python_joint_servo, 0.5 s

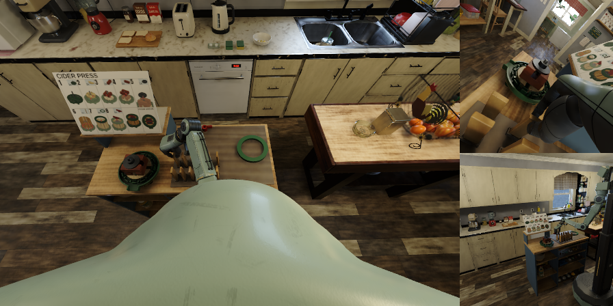R joints -21 18 86 36 -88 -64, 531 312 945, 0 5 -100, 1 100 5, 0, tips 19 43 149, 22 68 151, 8 53 89, -13 48 80. Torso joints 780. Base. Camera 96 2 1743, 50 1 -87, 3 -100 0
arm.servo_j([-0.364, 0.316, 1.509, 0.636, -1.539, -1.124])
arm.gripper.move(0.000)
arm.move_thumb(0.019, 0.043, 0.149)
arm.move_index(0.022, 0.068, 0.151)
arm.move_middle(0.008, 0.053, 0.089)
arm.move_ring(-0.013, 0.048, 0.080)
torso.move(0.780)
base.move(0.000, 0.000, 0.000)

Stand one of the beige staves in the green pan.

arm.servo_j([-0.438, 0.370, 1.607, 0.609, -1.615, -0.973])
arm.move_thumb(0.021, 0.054, 0.145)
arm.move_index(0.023, 0.058, 0.147)
arm.move_middle(0.008, 0.052, 0.081)
arm.move_ring(-0.013, 0.049, 0.074)
